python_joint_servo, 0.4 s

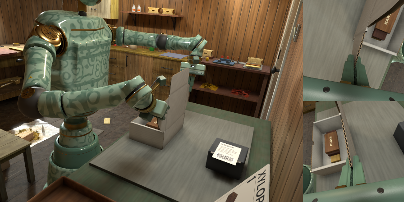R joints 55 49 -39 89 129 -88 -29, 545 -221 177, 16 75 -64, 98 -21 0, 2. L joints 94 23 -81 70 127 -103 -12, 585 96 194, -1 -26 -97, -100 1 0, 2. Torso joints 324. Base. Camera 744 -919 519, -30 88 -37, 94 34 7
right.servo_j([0.962, 0.863, -0.677, 1.547, 2.249, -1.537, -0.512])
right.gripper.move(0.002)
left.servo_j([1.637, 0.400, -1.410, 1.214, 2.215, -1.800, -0.211])
left.gripper.move(0.002)
torso.move(0.324)
base.move(0.000, 0.000, 0.000)

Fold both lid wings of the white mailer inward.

right.servo_j([0.821, 0.992, -0.652, 1.863, 1.896, -1.191, -0.182])
right.gripper.move(0.004)
left.servo_j([1.661, 0.475, -1.469, 1.407, 2.126, -1.679, 0.165])
left.gripper.move(0.005)
